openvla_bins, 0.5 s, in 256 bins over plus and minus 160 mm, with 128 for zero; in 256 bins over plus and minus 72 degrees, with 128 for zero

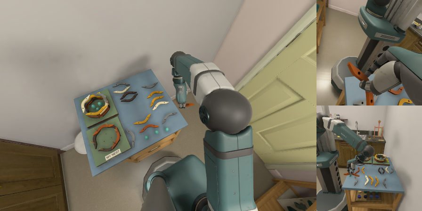R 142 -5 655, 27 49 83, -19 87 -45, 4, tips 15 32 124, 16 58 125, 7 44 70. Base. Head 62 63. Camera 740, 0 -45 -89

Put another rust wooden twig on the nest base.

127 128 128 128 128 128 1 128 128 128 127 129 128 128 128 128 113 128 126 128 128
